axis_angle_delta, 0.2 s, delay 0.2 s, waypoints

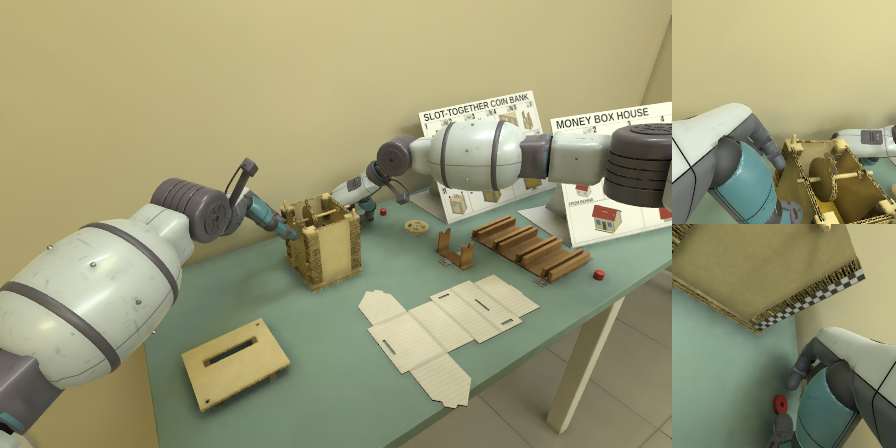R 1021 -71 8, 39 -14 -91, 35 94 1, 19, tips 24 31 133, 26 85 136, 8 54 93. L 869 141 134, 9 -70 -71, -99 -13 0, 29, tips 21 -24 153, 22 -92 155, 9 -54 93. Base. Camera 209 265 517, 81 -30 -51, -37 -93 -6

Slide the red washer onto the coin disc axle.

right position: 0.0 0.1 -0.5; rotation: 0.18 0.98 0.13 0.6; gripper: 1.9; thumb: 0.0 0.0 0.0; index: 0.0 0.1 0.0; middle: -0.1 0.0 0.0
left position: -0.1 -0.1 0.0; gripper: 2.9; thumb: 0.0 0.0 0.0; index: -0.1 0.1 0.0; middle: 0.0 0.0 -0.1
base: 0.0 0.0 -0.1
